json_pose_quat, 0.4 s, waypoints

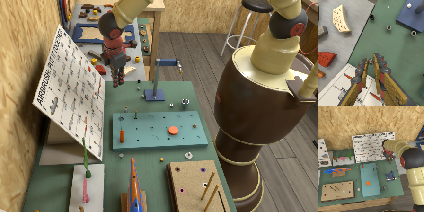R 669 13 57, -4 -23 -97, -53 83 -18, 13. Base. Camera 634 854 713, -13 -72 -68, -99 9 10
{"arm": {"position": [0.669, 0.013, 0.057], "rotation": [0.050, 0.273, -0.955, 0.106], "gripper": 0.013}, "base": [0.000, 0.000, 0.000]}

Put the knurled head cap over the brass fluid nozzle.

{"arm": {"position": [0.608, 0.061, 0.087], "rotation": [0.166, 0.392, -0.865, 0.265], "gripper": 0.009}}
